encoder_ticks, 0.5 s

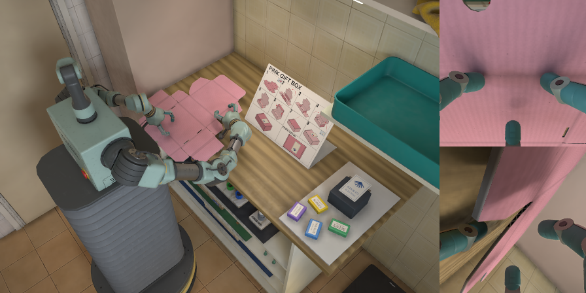R joints 49 12 -53 55 120 -47 -72, 652 62 855, 32 88 -36, -7 40 91, 59, tips 0 -38 147, 33 19 146, -33 19 146. L joints 27 46 -53 135 67 -118 45, 402 215 817, 42 0 -91, -46 86 -21, 64, tips 0 40 147, 35 -20 146, -35 -20 147. Torso joints 386. Base. Camera -184 -1024 2191, 38 53 -76, 77 -63 -5
2609,2186,1446,2669,3408,1510,1227,59,0,-38,147,33,19,146,-33,19,146,2359,2567,1441,3582,2814,701,2562,64,0,40,147,35,-20,146,-35,-20,147,386,0,0,2048

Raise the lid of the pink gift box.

2610,2181,1444,2667,3403,1515,1229,60,0,-38,146,33,19,147,-33,19,147,2422,2538,1469,3504,2804,743,2486,65,0,40,147,35,-20,147,-35,-20,147,386,0,0,2048
